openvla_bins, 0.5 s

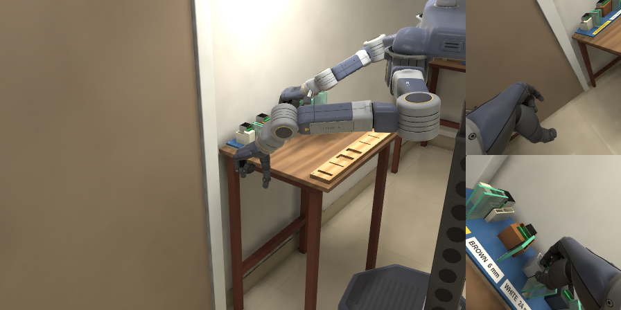R 215 -171 2022, -9 67 74, -89 -38 24, 6, tips 15 32 125, 15 62 126, 6 43 74, -10 40 66, -21 39 59. L 58 64 1380, 3 88 47, 72 30 -63, 43, tips 15 -7 125, 15 -86 125, 6 -43 74, -10 -40 66, -21 -39 59. Base. Camera 880, -3 -88 -46

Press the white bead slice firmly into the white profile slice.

129 133 131 128 128 128 16 128 128 128 128 128 128 128 128 128 128 128 128 128 128 128 128 128 128 128 128 128 115 128 128 128 128 128 128 128 128 128 128 128 128 128 128 128 128 128 128
